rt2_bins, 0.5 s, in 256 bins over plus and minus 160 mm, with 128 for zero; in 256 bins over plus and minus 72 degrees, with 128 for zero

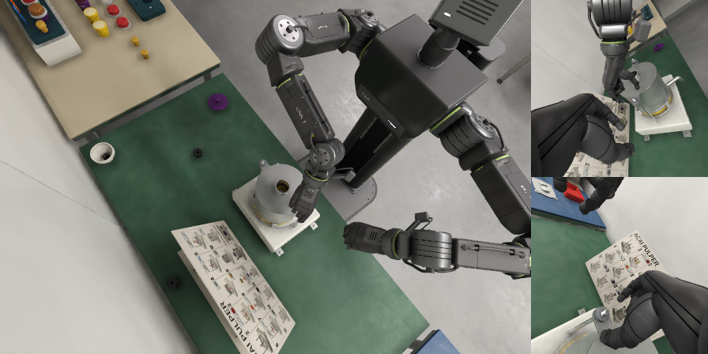R 498 104 1033, 0 0 -100, 86 50 0, 30, tips 12 10 105, 13 68 106, 5 36 62, -8 34 55, -18 33 50. L 459 239 1103, 0 0 -100, -50 87 0, 12, tips 13 -22 105, 13 -57 105, 5 -37 62, -9 -34 55, -18 -32 50. Base. Camera 759 178 1844, -27 -25 -93, -80 59 7

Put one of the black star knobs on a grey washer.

0 150 40 131 127 128 128 161 128 128 128 128 128 128 128 128 128 128 128 128 128 128 128 128 128 128 128 128 128 220 128 128 128 128 128 128 128 128 128 128 128 128 128 128 128 128 128 128
